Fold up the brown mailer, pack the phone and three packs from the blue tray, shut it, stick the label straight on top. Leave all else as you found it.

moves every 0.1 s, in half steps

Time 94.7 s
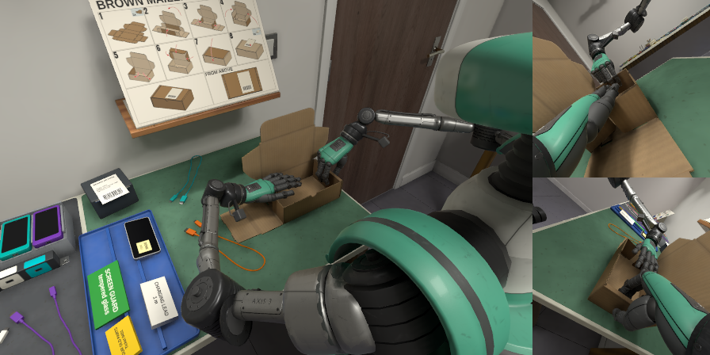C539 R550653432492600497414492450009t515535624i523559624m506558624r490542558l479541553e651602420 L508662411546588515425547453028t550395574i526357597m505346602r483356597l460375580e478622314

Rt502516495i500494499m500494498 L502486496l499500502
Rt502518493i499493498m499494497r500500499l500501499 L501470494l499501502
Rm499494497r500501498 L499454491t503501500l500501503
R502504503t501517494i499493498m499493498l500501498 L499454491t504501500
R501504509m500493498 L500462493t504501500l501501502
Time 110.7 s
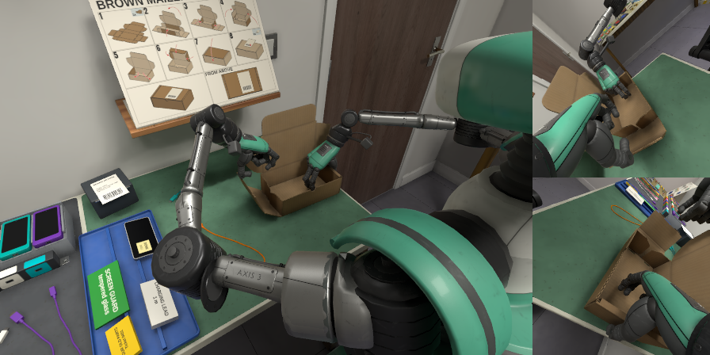C539 R545658434509599504412510453065t515507624i524588626m506586625r490541565l478539558e639600423 L493626408506600503411506454026t516481606i517425608m506456575r490460566l479461560e470600319

Ri500501500
Rt500501500
hold
hold
hold
Lt501502504i500496506m500500504
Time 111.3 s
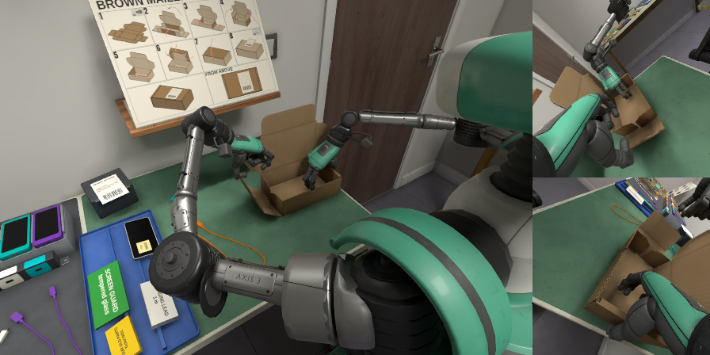C539 R545658434509599505412510453065t515507624i524588625m506586625r490541565l478539558e639600423 L492626407508600504412509454026t516481606i517425608m506456575r490460566l479461560e470600318

Lt502509512i501487514m499495522
Lt500519517i502476516m499472544
Lt498526513i504475510m500449544
Lt498521505i505487503m501445527
Lt499511500i505496500m502466507
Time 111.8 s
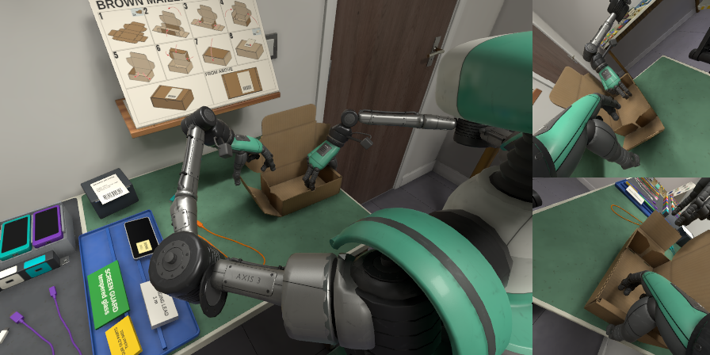C539 R545658434509599505412510453065t515507624i524588625m506586625r490541565l478539558e639600423 L492626407508600504412509454088t515507624i520396624m505411625r490460566l479461560e470600318

Lt500505499i504498500m501483500
hold
Lm500496500
L497500500t500497501i500506501m500504500
L493500497500500497500t500492501i500512501m500511500
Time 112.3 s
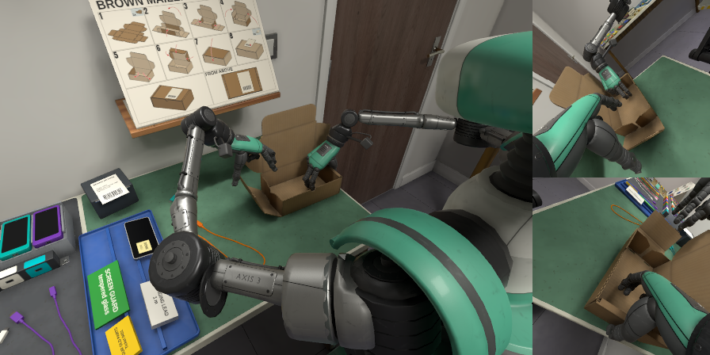C539 R545658434509599505412510453065t515507624i524588625m506586625r490541565l478539558e639600423 L492626407508600504412509454096t515512623i524396625m506395625r490460566l479461560e470600318

L487502495504500495500t500489501i500512500m500512500
L475502489506498491500t499488500i500511500m500512500
L466502483506498488500t499489500i500512500m500512500
L462502481506500488500t500488500i500513500m500512500e491500474
L463504480506500488500t500486500i500512500m500512500
